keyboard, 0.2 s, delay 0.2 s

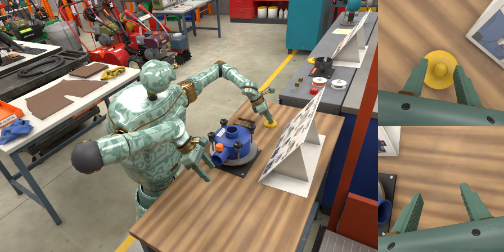R -18 697 701, 50 85 -16, -29 -1 -96, 58. L 325 824 1180, 50 87 -4, -8 -1 -100, 41. Base. Camera 1717, -8 57 82, 99 13 0

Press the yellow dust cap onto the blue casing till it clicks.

L> f2
